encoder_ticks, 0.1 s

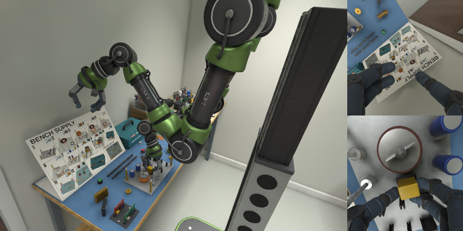R joints -35 13 58 25 -97 40, 381 43 838, 7 2 -100, 99 -14 6, 17, tips 0 -15 142, 12 25 147, -12 12 145. L joints -2 5 134 -31 -87 -140, 534 268 1243, 37 4 -93, 64 71 29, 31, tips 0 25 145, 12 -23 146, -12 -23 146. Torso joints 828. Base. Camera -1 706 1556, 35 -82 -46, -89 -44 9
1649,2198,2704,2333,939,2499,17,0,-15,142,12,25,147,-12,12,145,2024,2101,3570,1696,1062,454,31,0,25,145,12,-23,146,-12,-23,146,828,0,0,2048

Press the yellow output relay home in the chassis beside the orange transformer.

1651,2201,2711,2333,927,2500,22,0,-18,142,12,28,147,-12,16,145,2024,2101,3569,1696,1063,455,31,0,25,145,12,-23,146,-12,-23,146,828,0,0,2048
